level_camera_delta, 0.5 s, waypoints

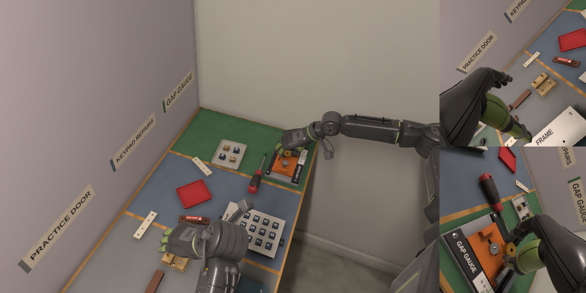R 261 866 809, -1 95 31, -100 0 -3, 22, tips 16 28 124, 23 64 125, 6 66 125, -10 43 56, -22 42 51. L -64 703 337, 0 100 0, 81 0 -58, 96, tips 15 12 123, 21 -106 124, 4 -106 125, -13 -107 122, -28 -104 102. Base. Camera 1803, 0 71 70, 100 0 0

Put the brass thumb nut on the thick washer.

R495514494500500500485t501511497i499496499m500493498r500500500l501499500 L500500501500500500500 B501500500
